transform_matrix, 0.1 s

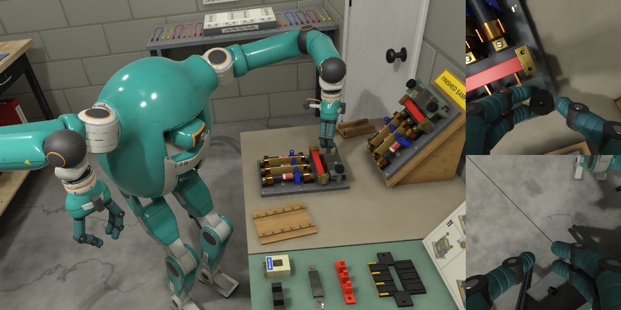R 331 -406 173, 0 0 -100, -5 100 0, 17, tips 0 -17 145, 12 16 146, -12 16 147. L 472 295 77, 0 0 -100, -31 95 0, 25, tips 0 22 145, 12 -21 146, -12 -20 147. Base. Camera 965 -595 772, -59 56 -59, 74 66 -11
right matrix: -0.999 -0.049 0.000 0.331 -0.049 0.999 -0.001 -0.406 0.000 0.000 -1.000 0.173; gripper: 0.017; thumb: 0.000 -0.017 0.145; index: 0.012 0.016 0.146; middle: -0.012 0.016 0.147
left matrix: -0.951 -0.311 -0.002 0.472 -0.311 0.951 0.002 0.295 0.001 0.003 -1.000 0.077; gripper: 0.025; thumb: 0.000 0.022 0.145; index: 0.012 -0.021 0.146; middle: -0.012 -0.020 0.147
base: 0.000 0.000 0.000

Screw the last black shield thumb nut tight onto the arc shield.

right matrix: -0.999 -0.049 -0.002 0.330 -0.049 0.999 -0.001 -0.405 0.002 0.000 -1.000 0.173; gripper: 0.016
left matrix: -0.808 -0.589 -0.003 0.471 -0.589 0.808 0.001 0.294 0.001 0.003 -1.000 0.075; gripper: 0.018; thumb: 0.000 0.018 0.145; index: 0.012 -0.017 0.146; middle: -0.012 -0.015 0.147
